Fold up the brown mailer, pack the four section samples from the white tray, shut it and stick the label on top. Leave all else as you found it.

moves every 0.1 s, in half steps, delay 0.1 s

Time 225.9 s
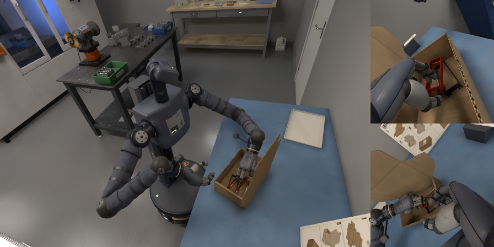C542 R502686376569536563541552425034t515523625i521571626m504571625r488572622l472573609e392698346 L545729392487597478550525583036t516479625i524428626m506427625r490459565l478461559e559715495

L500426500r500501501
L504396513
L513394535t499500500
L525420555500496506500
L531462563502488513500
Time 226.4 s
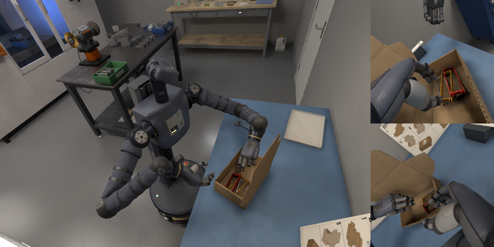C542 R502686376569536563541552425034t515523625i521571626m504571625r488572622l472573609e392698346 L547708397487597478549526583036t515479625i524428626m506428625r490460566l478461559e563706494

L528494569506474525500
L521502573509460539500e497512595
L512496576512446554500
L507488573516434563500
L505480566518426570500
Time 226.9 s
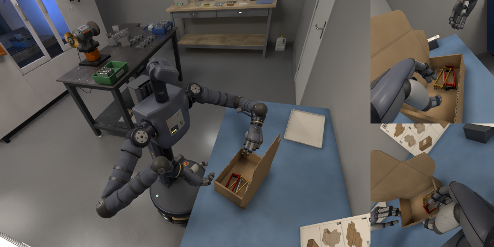C542 R502686376569536563541552425034t515523625i521571626m504571625r488572622l472573609e392697347 L552704416462589476506529596036t515479625i524428626m506428625r490460566l478461559e564707516

L508472555518420576500
R504500496 L513464544518418579500
R510500490 L523458534518420579500
R521500481 L531460525518424576500
R529500473 L541462518516428569500
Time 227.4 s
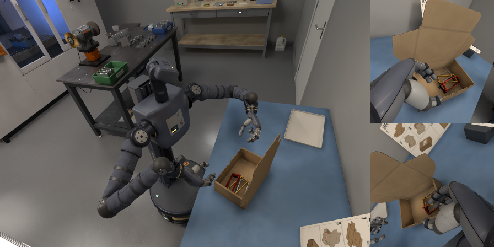C542 R505686374569536563541552425034t515523625i521571626m504571625r488572622l472573609e394699346 L556693429437553444427482566036t515479625i524428626m506428625r490460566l478461559e559700544

R531500471 L545466514515436559500
R527500473 L544472512512448548500
R518500481 L530482510508466532500
L513494504503486514500
R501500499
